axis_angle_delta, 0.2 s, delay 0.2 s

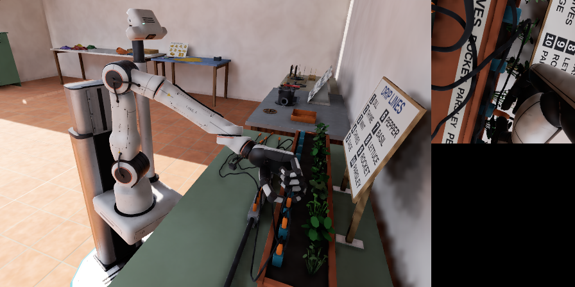R 654 165 955, 72 -55 -42, 61 79 1, 4, tips 24 48 154, 25 86 157, 9 61 105, -14 57 94, -31 56 85. Base. Camera 882 -432 1420, -60 68 -43, 74 67 3

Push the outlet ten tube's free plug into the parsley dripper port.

position: 0.3 -0.1 1.7; rotation: 0.16 0.99 0.02 2.5; gripper: 0.4; thumb: 0.0 0.0 0.0; index: 0.0 0.0 0.0; middle: 0.0 0.0 0.0; ring: 0.0 0.0 0.0; little: 0.0 0.0 0.0
base: 0.0 0.0 0.0
